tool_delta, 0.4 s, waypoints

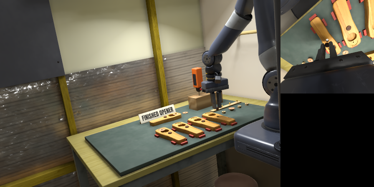R 305 347 1136, 0 100 0, -98 0 -22, 15. Base. Camera 437, -3 20 98, 99 15 0

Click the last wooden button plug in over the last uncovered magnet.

R500501508500500500494
